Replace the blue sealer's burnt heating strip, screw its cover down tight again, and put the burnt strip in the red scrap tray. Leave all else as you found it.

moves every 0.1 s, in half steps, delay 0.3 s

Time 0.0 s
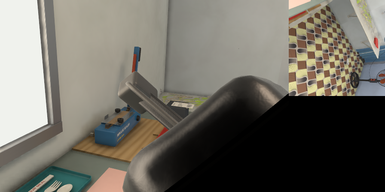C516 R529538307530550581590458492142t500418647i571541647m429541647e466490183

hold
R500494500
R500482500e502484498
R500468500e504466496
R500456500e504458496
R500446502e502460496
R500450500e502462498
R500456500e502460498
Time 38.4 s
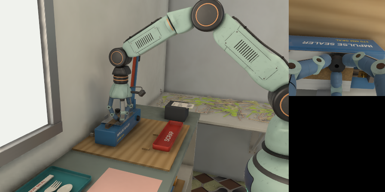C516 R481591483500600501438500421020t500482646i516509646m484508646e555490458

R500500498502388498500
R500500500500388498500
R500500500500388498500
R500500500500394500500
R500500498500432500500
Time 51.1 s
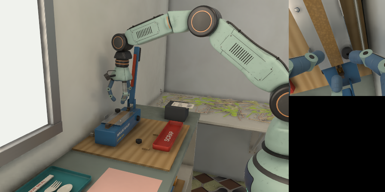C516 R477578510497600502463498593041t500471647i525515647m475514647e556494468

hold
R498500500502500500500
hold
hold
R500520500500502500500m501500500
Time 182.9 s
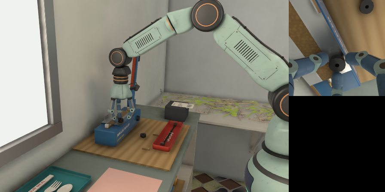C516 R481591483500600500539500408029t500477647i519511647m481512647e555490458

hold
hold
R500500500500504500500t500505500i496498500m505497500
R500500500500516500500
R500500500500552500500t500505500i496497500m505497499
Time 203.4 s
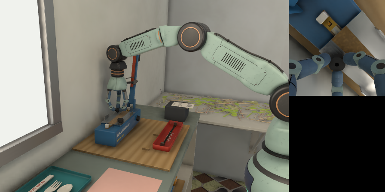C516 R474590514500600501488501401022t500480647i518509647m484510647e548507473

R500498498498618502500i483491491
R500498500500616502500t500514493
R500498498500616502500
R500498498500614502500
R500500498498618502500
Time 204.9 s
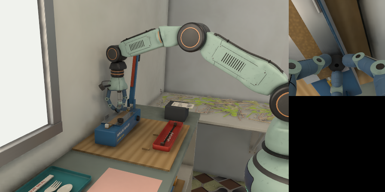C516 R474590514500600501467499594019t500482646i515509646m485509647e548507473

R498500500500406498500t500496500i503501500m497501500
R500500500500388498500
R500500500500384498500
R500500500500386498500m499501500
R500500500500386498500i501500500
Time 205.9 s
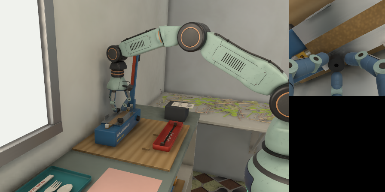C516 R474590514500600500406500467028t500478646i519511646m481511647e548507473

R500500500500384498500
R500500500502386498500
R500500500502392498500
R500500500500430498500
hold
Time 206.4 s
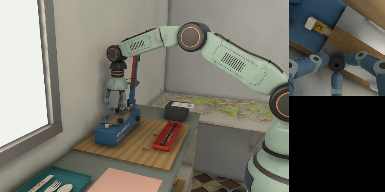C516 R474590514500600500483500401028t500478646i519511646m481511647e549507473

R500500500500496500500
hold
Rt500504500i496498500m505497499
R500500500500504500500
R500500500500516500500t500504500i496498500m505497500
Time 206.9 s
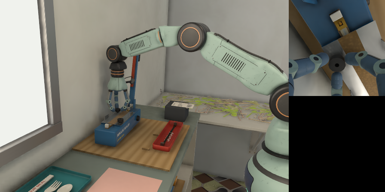C516 R474590514500600501525501403028t500478646i519511646m481511647e548507473

R500500500500554502500t500501500i499499500m501499500
R500500500500592502500t500506497i492495496m507495496
R500500500500610502500t500511495i485492492m514491492
R500500500500616502500t500514493i482491489m517489489
R500500500498618502500i482492490
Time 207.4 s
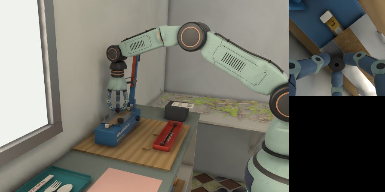C516 R474590514500600501497501400023t500480647i518509647m484510647e549507473

R500500500498616502500i483492491
R500500500500614502500m515490491
R500500500500616502500i483493491
R500500500500616502500m515489491
R500500500498616502500
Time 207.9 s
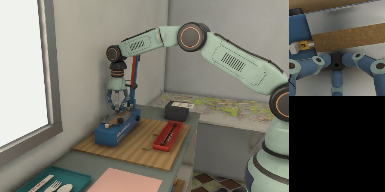C516 R474590514500600501411500455019t500482646i516508646m485509646e548507473

R500500498500616502500
R500500498500616502500
R500500498500618502500
R500500500500608504500
R500500500500568502500
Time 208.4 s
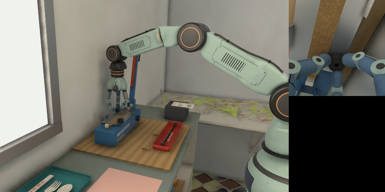C516 R474590514500600501418500557019t500482646i516509646m485509646e548507473

hold
R498500500500504500500
hold
hold
R500500500500496500500t500509496i487494494m512491493
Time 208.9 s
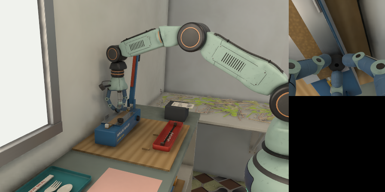C516 R474590514500600501467499594019t500482646i516509646m485509646e548507473

R500500500500484500500t500503499i496498498m504497498
R500500500500446500500t500499500i501500500m499501500
R500500500500408498500t500498500i502501500m498502500
R500500500500390498500
R500500500500384498500
R500500500500386498500
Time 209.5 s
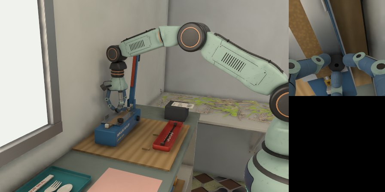C516 R474590514500600501450499587022t500481646i516510646m483509646e548507473

R500500500500384498500
R500500500500382498500i501500500m499500500
R500500500500384498500t500499500
R500500500502384498500
R500500500502384498500i501501500m499501500
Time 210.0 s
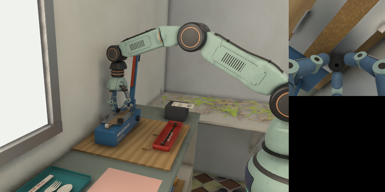C516 R474590514500600500400500499025t500479646i518510646m482511646e548507473

R500500500500386498500t500499500
R500500500500382498500
R500500500500382498500
R500500500500394498500
R500500500500434498500
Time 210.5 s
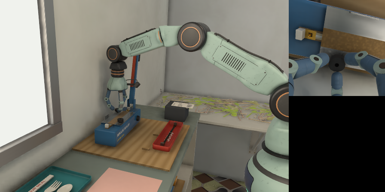C516 R474590514500600501453500412027t500478646i519511646m481511646e548507473

R500500500500476500500
hold
hold
R500500500502504500500t500504500i497498500m503498500
R500500500500516500500
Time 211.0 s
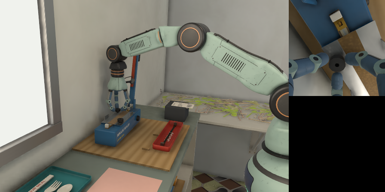C516 R474590514500600500525500403028t500478646i519511646m481512646e548507473

R500500500500554500500i496498500m504498500
R500500500500592502500t500499500i496498500m504498500
R500500500500612502500t500502499i496499498m503497498
R500500500500614502500t500508497i490495495m509493495
R500502500500616502500t500513495i484492491m515490491
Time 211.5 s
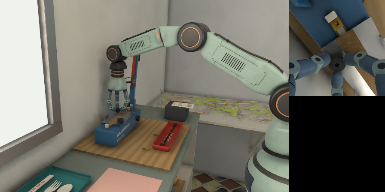C516 R474590514500600501507501400023t500481646i518510647m483511647e548507473

R500500500500616502500t500513494i483491490m516489490
R500500500500616502500
R500500500498616502500i484492491
R500500500498616502500m515490491
R500500500500618502500
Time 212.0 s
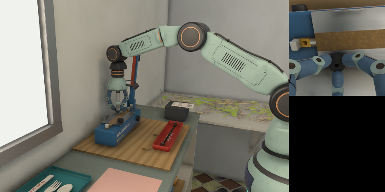C516 R474590514500600501416501445019t500482646i516508646m485510646e548507473

R500500500500616502500
R500500500500614502500
R500502500500618502500
R500502500500610502500
R500500500500568502500
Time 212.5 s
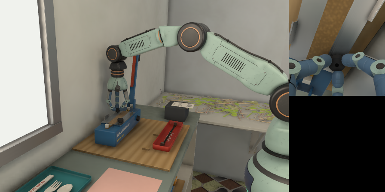C516 R474590514500600501412500547019t500483645i515508645m486510646e548507473

R500500500500524502500
hold
R500500500500500500500
hold
Rt500509496i488494494m511492494
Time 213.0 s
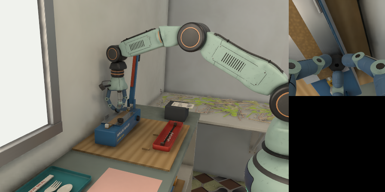C516 R474590514500600501467499594019t500483645i515508645m486510646e548507473

R500502500500496500500t500503499i496498498m504497498
R500502500500486500500t500499500i501501500m499501500
R500500500500448500500t500498500i502501500m498501500
R500500500500406498500
R500500500502388498500
R500500500502386498500
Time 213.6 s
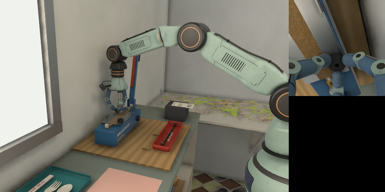C516 R474591514500600500463500593021t500482646i516509646m484511646e548507473

R500500500500384498500
R500500500500384498500
R500500502500386498500
R500500500500384498500
R500500500500386498500
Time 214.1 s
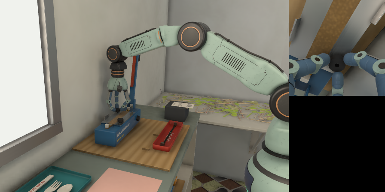C516 R474591514500600501402500520024t500480646i518510646m483512646e549507473

R500500500502386498500
R500500500502384498500
R500500500500382498500
R500500500500386498500
R500500500500390498500
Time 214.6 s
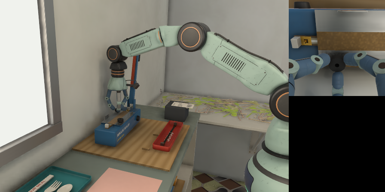C516 R474591514500600501435500424024t500480646i518510646m483512646e549507473

R500500500500432498500
R500500500500476500500
hold
hold
R500500500500506500500t500498501i497499501m502497501
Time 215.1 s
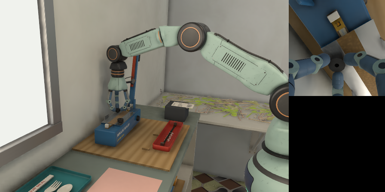C516 R474591514500600500523500403025t500480646i518510646m483512646e548507473

R500500500500516500500
R500500500500554500500i496499501m500498501
R500500500500592502500t500503499i496498498m503497498
R498502500500612502500t500509497i490495494m510493494
R498500500500614502500t500514494i484491490m516490490
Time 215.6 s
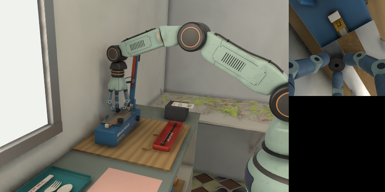C516 R474590514500600500520500402024t500479646i517509647m483511647e549507473

R500500502500616502500i483492490m516489490
R500500502500618502500
R500500500500616502500
R500498500500614502500
R500498502498616502500
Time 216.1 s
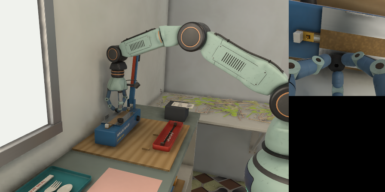C516 R474591514500600501430500429019t500482645i516507646m485510646e549507473

R500500502498614502500
R502500500500616502500
R502500500500614502500
R502500500500616502500
R502500500500610502500
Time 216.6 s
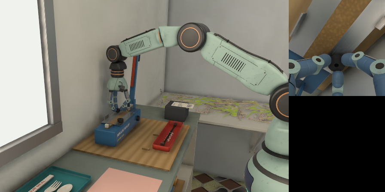C516 R474591514500600500404500528019t500482645i516507646m485510646e548507473

R500500500500566502500
R502500500500526502500
Ri483494491m514490492
hold
Rt500508496i487495493m511492494
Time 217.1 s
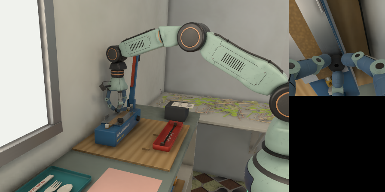C516 R474591514500600501465499594019t500482645i516507646m485510646e548507473

R500500500500494498500t500503499i496498498m504497498
R500500500500484498500t500499500i501500500m499500500
R500500500500446500500t500498500i502501500m498501500
R500500500500406500500
R500500500500388498500t500499500
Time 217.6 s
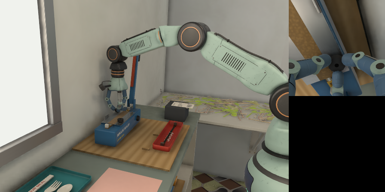C516 R474591514500600501466499594020t500482645i516508646m485510646e548507473

R500500500500386498500
R500500500500384498500t500501500i500499500
R500500500502382498500
R500500500502384498500
R500500500500386498500
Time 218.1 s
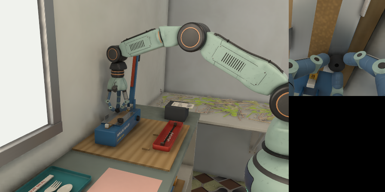C516 R474591514500600500409500542025t500479646i518509646m483511646e548507473

R498500500500386498500
R498500500500386498500
R500500500502382498500
R500500500502382498500
R500500500500386498500
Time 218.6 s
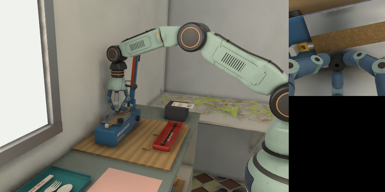C516 R474591514500600500420500440024t500480646i518509646m483511646e548507473

R500500500500390498500
R500500500500432498500
Ri499499499
R500500500500496500500
hold
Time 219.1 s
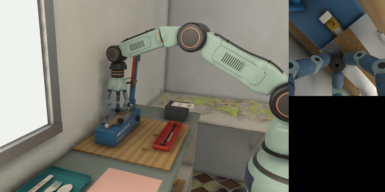C516 R474591514500600500514500401025t500480646i518509646m483511646e548507473

hold
R500500500500504500500t500503501i500502501m502497501
R500500500500516500500i501502501
R500500500500554502500t500498501m503497501
R500502500500592502500t500503498i496498498m504497497
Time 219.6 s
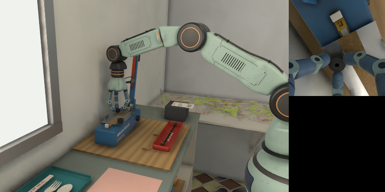C516 R474591514500600500525500403024t500480646i518509646m483511646e548507473

R500502500500612502500t500509496i489494495m510494494
R500500500500618502500t500514493i483490491m515490490
R500498500500616502500m515489491
R500498500498616502500t500513494
R500498500498614502500i485492492
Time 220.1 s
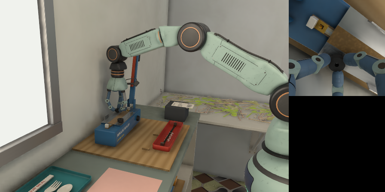C516 R474591514500600501467501406021t500481646i517509646m486510646e548507473

R500498500500616502500m514489491
R500500500500618502500
R500500500500618502500
R500498500500616502500
R500498498500616502500
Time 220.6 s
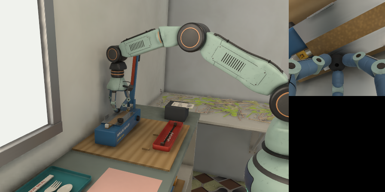C516 R474591514500600501401500484019t500482646i516509645m486510646e548507473

R500498498500616502500
R500500500500610502500
R500500500500570502500
hold
Rt500509496i490495495m509492495
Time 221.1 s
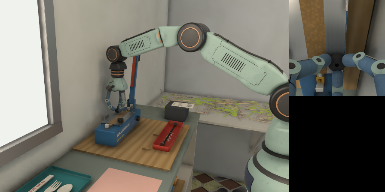C516 R474591514500600501440500580019t500482646i516509645m486510646e548507473

hold
Rt500507497i493496496m507494496
R498500500500496500500t500502499i497498499m503498499
R498500500500486500500t500499500i501500500m500501500
R500500500500448500500t500498500i502501500m499501500
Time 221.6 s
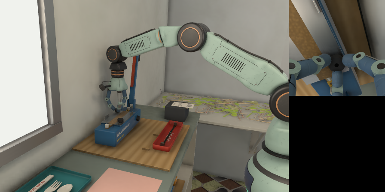C516 R474591514500600501467499594020t500482646i516509645m485510646e548507473

R500500500500408498500i502501500m499501499
R500500500500388498500
R500500500500384498500
R500500500500384498500i500499500
R500500500500386498500
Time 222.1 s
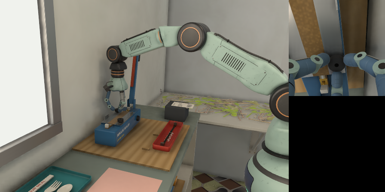C516 R474591514500600501434499575025t500479646i517510646m483510646e548507473

R500500500500384498500
R500500500500384498500
R500500500502382498500
R500500500502384498500
R500500500500384498500
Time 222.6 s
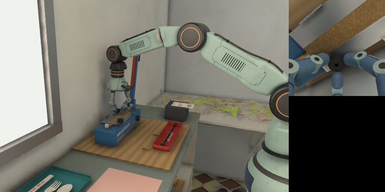C516 R474591514500600500402500479025t500479646i518510646m483511646e548507473

R500500500500384498500
R500500500500384498500
R500500500502390498500
R500500500500434498500
R500500500500476500500
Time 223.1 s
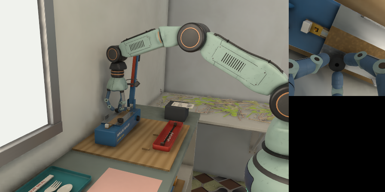C516 R474591514500600500473500404025t500479646i518510646m483511646e548507473

hold
Ri499500499
Rt500504501i501501501m502498501
R500500500500504500500t500504500
R500500500500514500500t500505500i502501501m503498501
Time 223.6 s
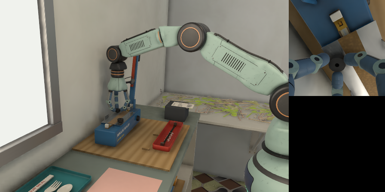C516 R474591514500600501525501403025t500479646i518510646m483511646e548507473

R500500500500552500500t500503498i496498498m503497498
R500500500500594502500t500508496i489494495m510493494
R500502500500612502500t500513493i483490491m516489490
R502500500500618502500t500514493
R500500498498616502500i485492492
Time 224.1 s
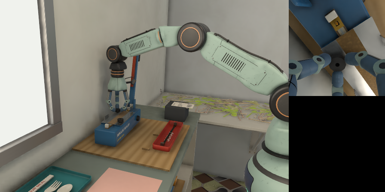C516 R474591514500600501507501400023t500481647i519511646m484511647e548507473

R500500498498614502500
R500500500500616502500i486493493
R500500498500618502500m514489491
R500500498500616502500
R500500498500618502500
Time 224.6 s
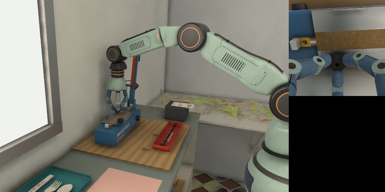C516 R474591514500600500417500445019t500482646i516509645m486510646e548507473

R498500498500616502500
R498500500498616504500
R498500500498618504500
R498500500500610502500
R498502500500568500500
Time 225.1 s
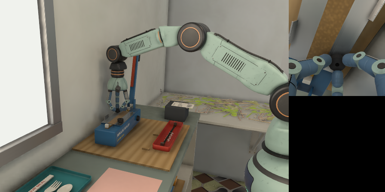C516 R474591514500600501412500547019t500482646i516509645m486509646e548507473

R498500500500526500500
R498500500
Ri486494493m513489491
Rt500510495i490495495m510491493
R498502500500494502500t500503498i497498498m504497498
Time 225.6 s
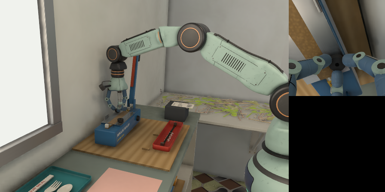C516 R475591514500600500467500595019t500482646i516509645m486509646e548507473

R500502500500484500500t500499500i501500500m499501500
R500502500500446500500t500498500i503501500m498502500
R498502500500406498500
R500500500500388498500t500499500m500501500
R500500500500382498500i499499500
